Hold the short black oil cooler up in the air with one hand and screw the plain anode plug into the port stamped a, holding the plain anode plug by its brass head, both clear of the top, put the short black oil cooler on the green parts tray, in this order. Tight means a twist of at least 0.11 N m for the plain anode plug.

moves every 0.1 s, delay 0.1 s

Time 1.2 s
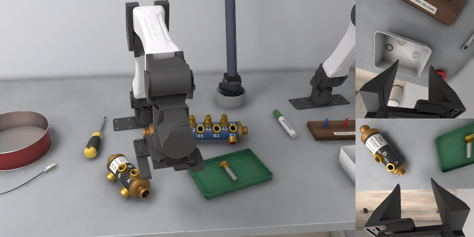C534 R491634399500600503598500519075 L637636428499600503598501519075

hold
R499500501500502500500 L497500500
R498500502499505499500 L493501500500499500495
R497500504498510497500 L485501500499499500500
R496499506496515496500 L476501501499499500500
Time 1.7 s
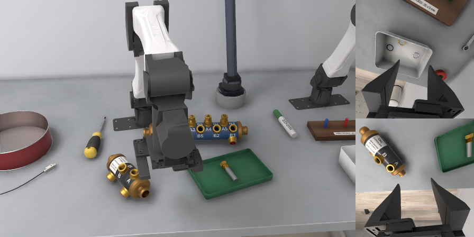C534 R491634399500600503599499516075 L635636428499600503598501520070

R495499506495519495500 L470500500498499500500
R494499506495521495500 L468499499498498500496
R494500505495521494500 L467499499498497500500
R494500506495521494500 L466499499
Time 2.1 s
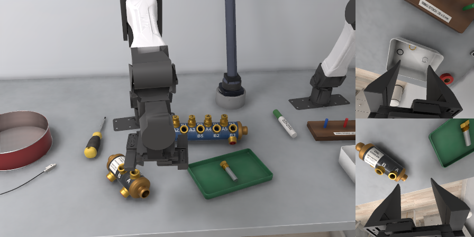C534 R489634401506600497599494492075 L624637428499600501598501522066

R494500506495521494500 L466500499498498501500
R494500507496521495500 L466500498498498501495
R493500507496521495500 L467500499498498501500
R494500507495520494500 L468500500498498500500
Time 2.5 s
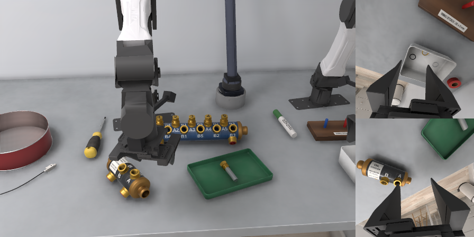C534 R486634404511599489593486467075 L612637427498600499597502524061

R493500506495521494500 L469500500498498500500
R494501506495521494500 L469501499498498501495
R493501505495521495500 L468501499498498501500
R493501506495521495500 L467502499498498500500
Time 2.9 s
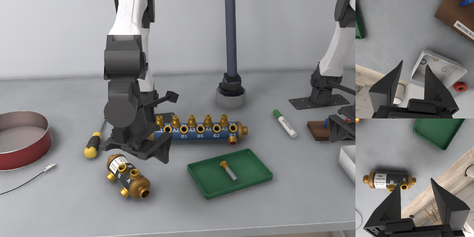C534 R484635406514597480580477445075 L601637427498600497596503526056

R493500506495521494500 L466503500499498500500
R494501506495521494500 L467504499499498500496
R494502506495521494500 L468504499498498500500
R494502506495521495500 L468503499498498500500
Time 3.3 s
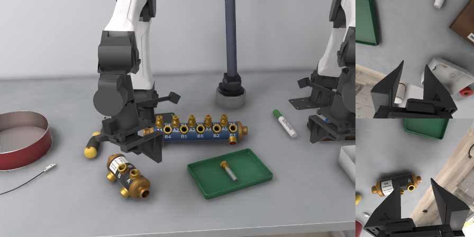C534 R481635408513595471561469427075 L589638427498600495596504529052

R494502506495521495500 L467503499498498500500
R494502506495521494500 L466504498498498500495
R493502506496521494500 L466504498498498500500
R493502506496521495500 L467505498499498500500
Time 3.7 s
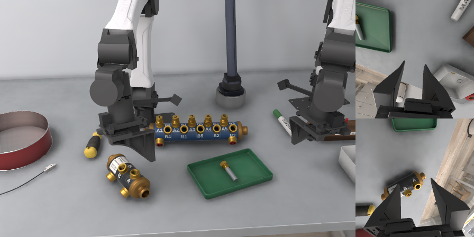C534 R479636411511592462537461416075 L576639428497600493595505531047

R494502506495520495500 L467505497498498501500
R493503506495520495500 L467505498498498500496
R492503506495521495500 L467503499498498500500
R492504506496522495500 L467503500499498500500
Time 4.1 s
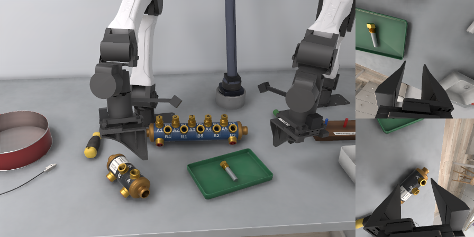C534 R477637413506589455512454412075 L564640427497600491594506533043

R492504506496521495500 L468504501499498500500
R491504506496521495500 L468505500499498500495
R491504506495521495500 L467505499498498500500
R491504507495521495500 L467505498498498500500
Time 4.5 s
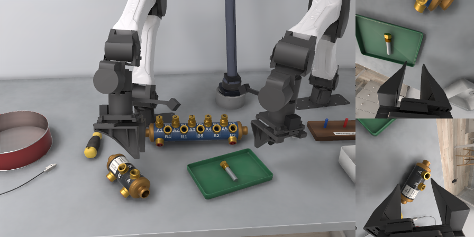C534 R474638416499586449486450415075 L553642427497599489593507535038

R491505507495521495500 L468506499499498500500
R491504507495521495500 L469507499499498500496
R491504507496521495500 L469507499499498500500
R491504506496521495500 L468506499499498500500
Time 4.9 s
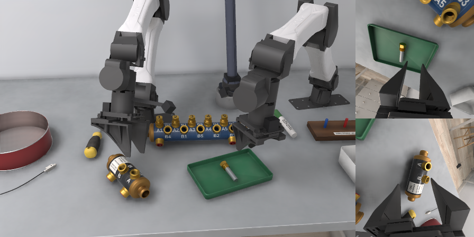C534 R471639419490583445458447427075 L539644427496599487592509538034

R493504505496518495500 L471505499499498500500
R495504504497514496500 L478504500
R497503503498509498500 L486504501
hold
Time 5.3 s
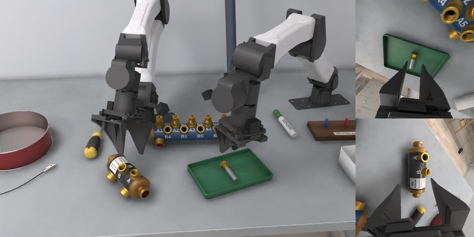C534 R469640421484582445443447438075 L531644427496599486592509539034

R499501500
hold
hold
R498504498499501499500 L500505500
R494508496497503498500 L500510499500501499500
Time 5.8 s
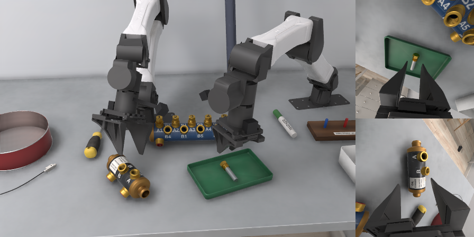C534 R468640421483581445442446439075 L530645427496599486592509539034

R491512493497504498500 L499517500500502498500
R490515490497504498497 L499521500
R491516488 L500523498500502499500
R493518489499502499500 L500522500
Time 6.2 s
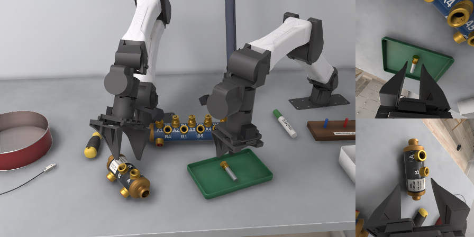C534 R466644418482580442438445443073 L530649426497599485592509538034

R495517491 L499517500
R497513493 L501514499
R498509495 L500509500
hold
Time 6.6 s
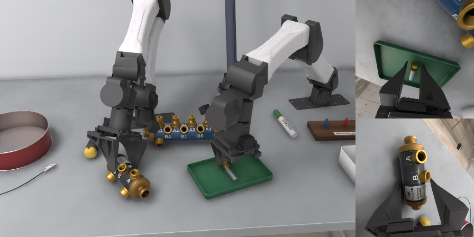C534 R464650414482579442437445445072 L530656426497599486593508537034

hold
hold
R499502499499500497490 L502502499500500500496
R498502497498500496483 L503501498500500500491
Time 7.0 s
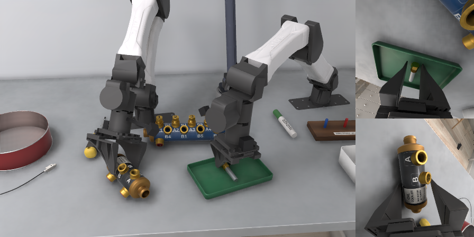C534 R463651414482579442437445445072 L530656426497599486593509537034

R498502497498500496500
R498500496498500497500
R498500497498501498500
L502499499
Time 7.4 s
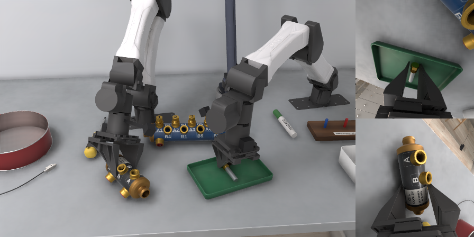C534 R463652413487579441434448446055 L530657425497599486593509537025

hold
R498499499499500501460 L502499499500500500475
R498499499499500501460
R498499499499500501490
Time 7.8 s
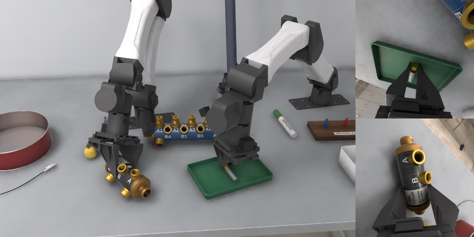C534 R463652413487579440434448446053 L530657425496599486593509537019

R499499499499500501490
R499499499499500501490
hold
R498499499
R498499499499500501500
hold
R498496497498500501500
R497481489493500502500 L502495499
R495463481488499503500 L503490499
R496447477484498504500 L503481499500500501500
R500432472479495506500 L501474498500500503500
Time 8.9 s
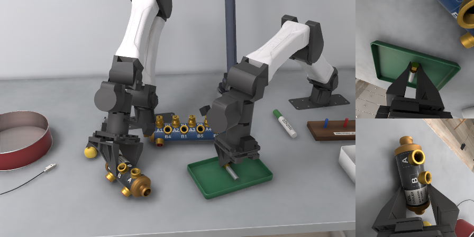C534 R464651414488580441434449445053 L531655426497599487593508537019

R507429471476491508500 L500469500502500506500
R516433472475487509500 L499466502505500510500
R524441476476483509500 L499467504507499513500
R527446478477482508500 L499468504507499514500
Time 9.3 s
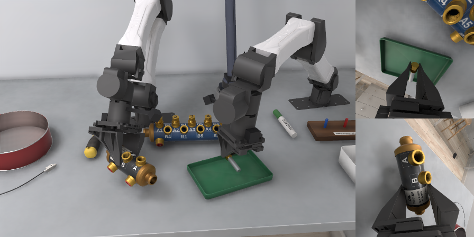C534 R468640412490574434443441443053 L531647427490599493592512538019

R528446478477482508500 L500469505507499515500
R529445478476482507500 L501470506508499515500
R530443479475481507500 L501471507509499515500
R530443480475481506500 L500472506509499514500
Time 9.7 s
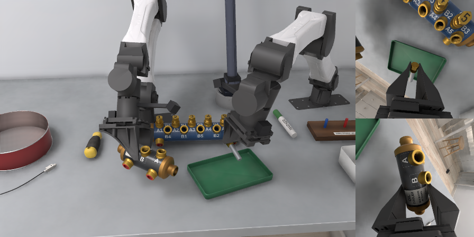C534 R478637412499570428462433436053 L532638428473596503588523542019

R532443479474481506500 L501472507509499514500
R533443479474482505500 L502471508509499515500
R534442479474482504500 L502469507508499515500
R534442480475482503500 L501469507508500515500
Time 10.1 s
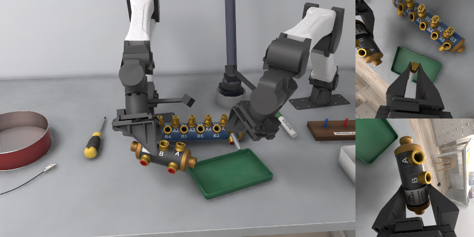C534 R488633412510564424484426435053 L532629431457589514582532547019

R534442481475481503500 L500471507508500515500
R535443481475481502500 L501472507509499515500
R535443481475481501500 L502472507509499515500
R536443482475481500500 L502472506509499515500
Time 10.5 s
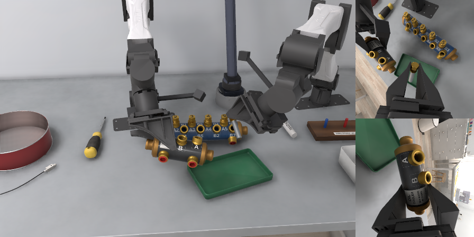C534 R498630411522560423505421439053 L533621433443579524576539552019

R537442483475481500500 L502472506509499515500
R538442484476481500500 L501471506509499516500
R539443485476481499500 L502471506509499516500
R538445485476481498500 L502471506509499515500
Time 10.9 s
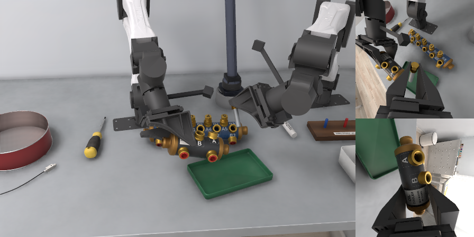C534 R510626411535556425527418450053 L533612435429562533566546559019

R538445485477481498500 L502472506509499515500
R536445485478482498500 L502473506508499515500
R533446486479485496500 L501476505507499513500
R527449487480489494500 L501480503505500510500
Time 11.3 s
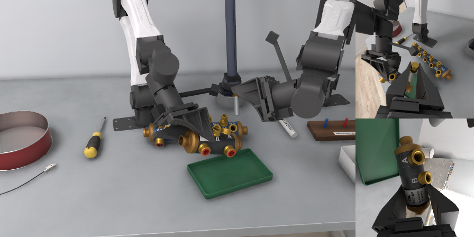C534 R518624411545555430542417462053 L534605437420548537559548565019

R521452488482493492500
hold
L500493500
hold
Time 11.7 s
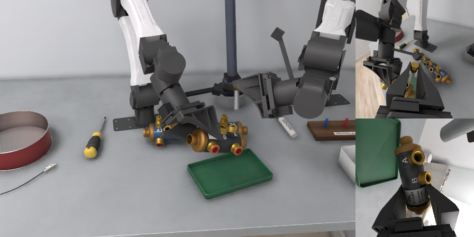C534 R521624411548554431546418467053 L534602438418542539557549566019

L500494499500499503500
R511451487485498488500 L496495500500498504500
R510451489485498487500 L493497501501497505500
R511451492485497486500 L493498500501497505500
R511452493485496486500 L493499500500498505500
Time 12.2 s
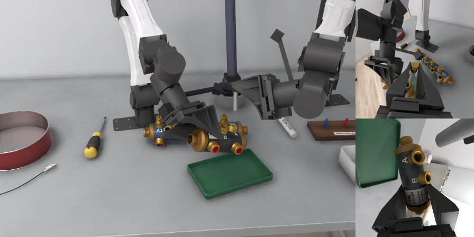C534 R521623411549554431545417467053 L533603437417541537554550568019

R512453493486496486500 L496501497499499505500
R512454492 L500502495499499504500
R511454491 L501499496499500503500
L501498497
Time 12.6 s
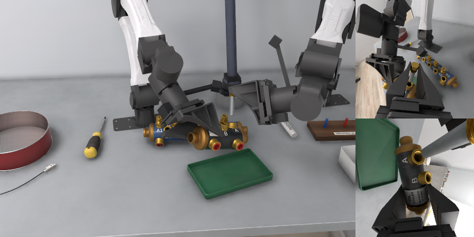C534 R522623413552552433542416467053 L531606435414538535551552569019

R510455489485498489500 L500498497
L500498498
hold
hold
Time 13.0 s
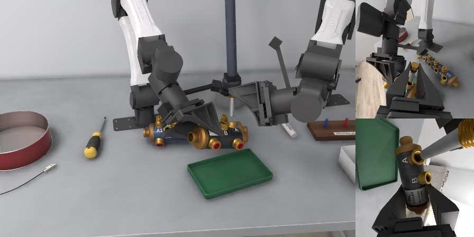C534 R522623413552552432542415467053 L531606435414538535551552568019

L501499499
L502501499
L502504498
L501504498
L499502496500500502500
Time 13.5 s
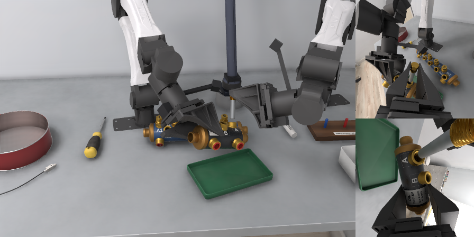C534 R522623413552552432542415467053 L532608435414538534551552568019

L499501495
L499502494
L500503493
L499503494
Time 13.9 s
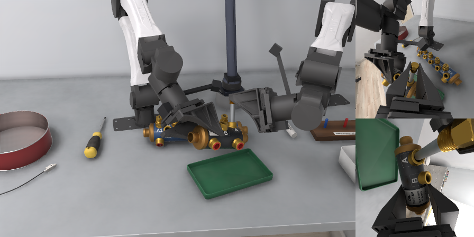C534 R522623413552552432542415467053 L531610433414538534551552569019

L499502495
L499500496
hold
hold
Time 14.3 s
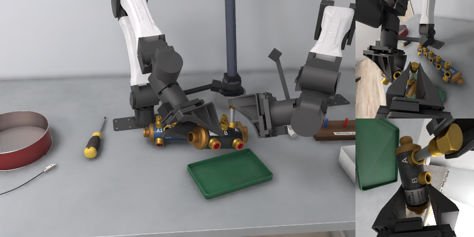C534 R522623413552552432542415467053 L531612432414538534551552569019

hold
L500499495498500503500
L500502492497500502500
L500506490497500502500
L500509489497500502500
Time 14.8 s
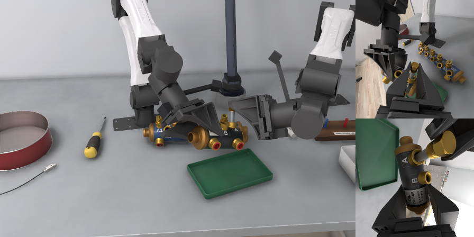C534 R522623413552552432542415467053 L531613430414538534550553568019

L501509489496500502500
L501507490
L501504492
L501502493498499501526
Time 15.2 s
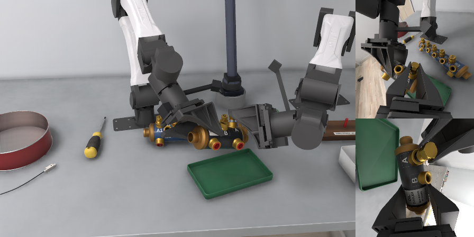C534 R522623413552552432542415467053 L531617427414539533551555567019

L501500494
hold
hold
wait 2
L501500498497497498500
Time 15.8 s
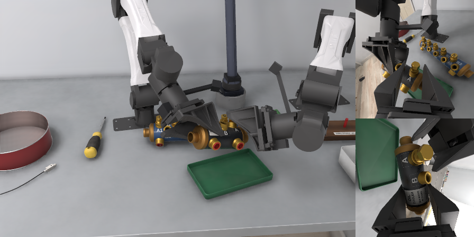C534 R522622413552552432542415467053 L531618426414539532550556566045

L500499498495494494500
L501498499493491490500
L500496500491489487500
L499496502490488486500
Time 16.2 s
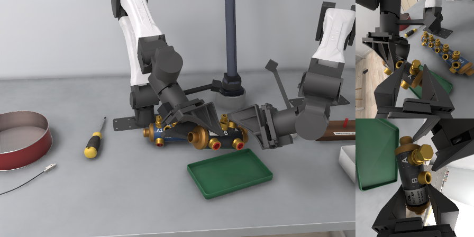C534 R522622413552552432542415467053 L531618426415548523550556567045

L499497503490488486500
L499498503490487486500
L500498502490487486500
L500498501490487486500
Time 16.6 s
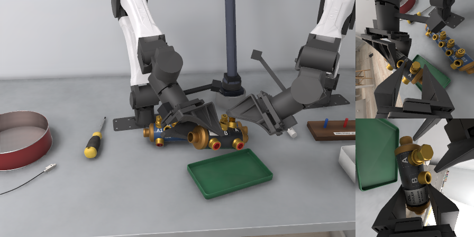C534 R522622413552552432542415467053 L531617427424564503549555567045

L501498501490487485500
L501498502490487485500
L500497502490487486500
L501497501490487486500
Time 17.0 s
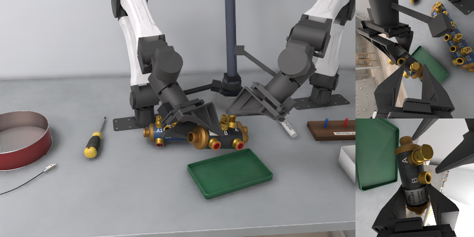C534 R522622413552552432542415467053 L531617427438577482548555568045

L501497501490487486500
L502498501490487485500
L502498501491488486500
L502496501490488486500
